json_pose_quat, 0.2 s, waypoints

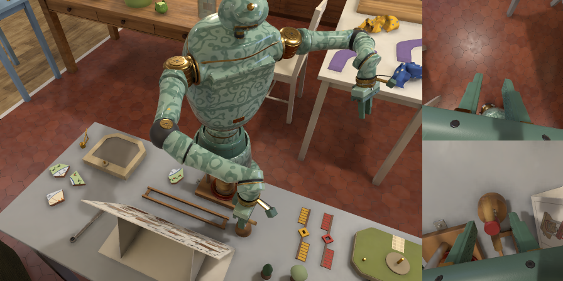R 607 -229 80, 1 0 -100, 60 -80 1, 48. L 474 373 202, 34 8 -94, 21 -98 0, 30. Base. Camera 1016 -544 1008, -61 29 -73, 44 90 -1
{"right": {"position": [0.607, -0.229, 0.080], "rotation": [0.002, 0.949, 0.314, 0.003], "gripper": 0.048}, "left": {"position": [0.474, 0.373, 0.202], "rotation": [0.020, -0.979, -0.106, -0.175], "gripper": 0.030}, "base": [0.000, 0.000, 0.000]}

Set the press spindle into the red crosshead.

{"right": {"position": [0.607, -0.230, 0.080], "rotation": [0.002, 0.948, 0.318, 0.002]}, "left": {"position": [0.473, 0.373, 0.202]}}
